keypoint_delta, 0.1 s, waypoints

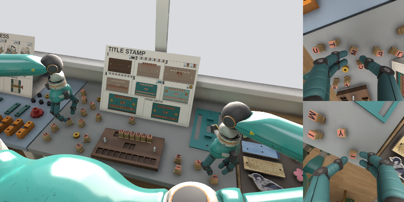R 218 585 380, 0 100 0, 96 0 27, 27, tips 0 -23 146, 12 22 147, -12 22 147. L -343 588 639, 0 100 0, 58 0 81, 28, tips 0 23 145, 12 -22 147, -12 -22 146. Base. Camera 1451, 1 63 78, 100 -1 0

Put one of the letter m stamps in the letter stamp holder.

R500500501505500499496500497t500500500i500500500m500500500 L501510500501500504496500496t500500500i500500500m500500500 B500500500
